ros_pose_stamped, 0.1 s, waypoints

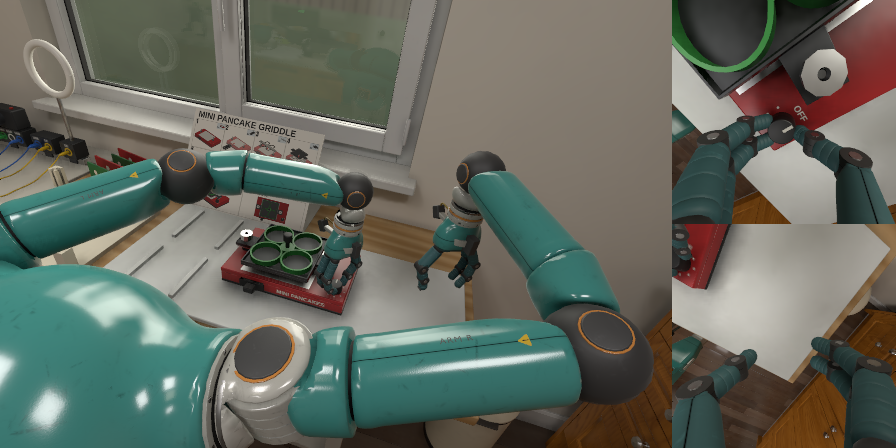R 437 -432 174, 1 0 -100, 56 -83 0, 59, tips 0 -39 146, 12 38 146, -12 37 147. L 450 -227 79, -3 2 -100, 80 -60 -4, 19, tips 0 18 144, 12 -20 146, -12 -17 146. Base. Camera -126 -317 636, 81 16 -56, 26 -96 11
right_pose: {position: {x: 0.4371, y: -0.4316, z: 0.1736}, orientation: {x: 0.956, y: 0.294, z: 0.003, w: 0.001}}
right_gripper: {position: 0.0593}
right_thumb: {thumb_x: 0.0000, thumb_y: -0.0388, thumb_z: 0.1457}
right_index: {index_x: 0.0115, index_y: 0.0378, index_z: 0.1465}
right_middle: {middle_x: -0.0115, middle_y: 0.0374, middle_z: 0.1469}
left_pose: {position: {x: 0.4504, y: -0.2268, z: 0.0791}, orientation: {x: -0.894, y: -0.448, z: 0.011, w: 0.015}}
left_gripper: {position: 0.0190}
left_thumb: {thumb_x: 0.0000, thumb_y: 0.0175, thumb_z: 0.1438}
left_index: {index_x: 0.0115, index_y: -0.0196, index_z: 0.1459}
left_middle: {middle_x: -0.0115, middle_y: -0.0175, middle_z: 0.1462}
base: {forward: 0.0000, left: 0.0000, turn_left: 0.000}

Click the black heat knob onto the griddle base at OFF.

right_pose: {position: {x: 0.4394, y: -0.4314, z: 0.1728}, orientation: {x: 0.956, y: 0.293, z: 0.001, w: 0.006}}
right_gripper: {position: 0.0600}
right_thumb: {thumb_x: 0.0000, thumb_y: -0.0392, thumb_z: 0.1458}
right_index: {index_x: 0.0115, index_y: 0.0384, index_z: 0.1472}
right_middle: {middle_x: -0.0115, middle_y: 0.0369, middle_z: 0.1468}
left_pose: {position: {x: 0.4504, y: -0.2267, z: 0.0789}, orientation: {x: -0.894, y: -0.448, z: 0.010, w: 0.012}}
left_gripper: {position: 0.0042}
left_thumb: {thumb_x: 0.0000, thumb_y: -0.0169, thumb_z: 0.1232}
left_index: {index_x: 0.0115, index_y: 0.0109, index_z: 0.1329}
left_middle: {middle_x: -0.0115, middle_y: 0.0128, middle_z: 0.1315}
base: {forward: 0.0004, left: 0.0006, turn_left: 0.001}
